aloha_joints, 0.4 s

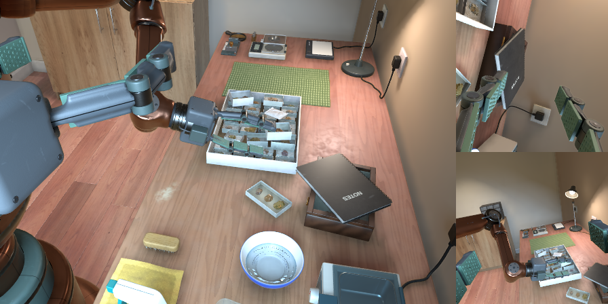R joints 37 51 13 111 -58 71 -37, 484 -169 1227, 19 98 -7, 98 -19 8, 138. L joints 71 62 -107 120 -21 -78 -150, 668 216 842, 96 4 -29, 29 -7 95, 70. Torso joints 309. Camera 624 -491 1379, -4 77 -64, 100 5 1
[1.246, 1.086, -1.872, 2.095, -0.362, -1.367, -2.614, 0.51, 0.641, 0.882, 0.227, 1.939, -1.012, 1.233, -0.649, 1.00, 0.309]

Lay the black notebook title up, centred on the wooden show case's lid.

done
